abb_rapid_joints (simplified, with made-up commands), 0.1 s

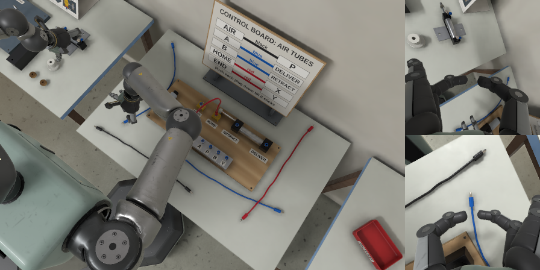R joints 76 -8 -104 71 -64 11 104, 390 175 71, -30 23 -93, 42 90 8, 17, tips 0 -18 129, 23 103 129, 0 16 131, -23 102 129. L joints 77 87 -81 130 -75 -36 -74, 477 466 242, 50 28 -82, 83 -44 36, 17, tips 0 18 129, 23 -95 135, 0 -16 131, -23 -95 135. Torso joints 878. Base. Camera 229 -357 1182, 24 19 -95, 59 -81 -1
T_ROB_R: MoveAbsJ [76.3,-7.9,-104.0,71.2,-64.1,10.9,103.7], v10, fine, tool0;
T_ROB_R: g_MoveTo 16.9;
T_ROB_R: Set_thumb [0.0,-18.4,129.0];
T_ROB_R: Set_index [23.0,102.5,129.0];
T_ROB_R: Set_middle [0.0,16.2,130.9];
T_ROB_R: Set_ring [-23.0,102.2,129.4];
T_ROB_L: MoveAbsJ [77.0,86.8,-81.2,129.8,-74.5,-36.5,-74.1], v10, fine, tool0;
T_ROB_L: g_MoveTo 16.6;
T_ROB_L: Set_thumb [0.0,18.1,128.8];
T_ROB_L: Set_index [23.0,-95.3,135.4];
T_ROB_L: Set_middle [0.0,-16.3,130.6];
T_ROB_L: Set_ring [-23.0,-95.3,135.4];
Set_torso [877.7];
Set_base [0.0,0.0,0.0];

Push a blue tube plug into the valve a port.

T_ROB_R: MoveAbsJ [73.9,-9.2,-105.7,67.9,-62.3,10.0,101.9], v200, fine, tool0;
T_ROB_R: Set_thumb [0.0,-18.5,128.6];
T_ROB_R: Set_index [23.0,102.3,129.1];
T_ROB_R: Set_middle [0.0,16.3,130.8];
T_ROB_R: Set_ring [-23.0,102.5,129.1];
T_ROB_L: Set_thumb [0.0,17.9,128.4];
T_ROB_L: Set_index [23.0,-99.3,131.7];
T_ROB_L: Set_middle [0.0,-16.1,130.7];
T_ROB_L: Set_ring [-23.0,-99.4,131.7];
Set_base [-0.1,0.0,0.0];
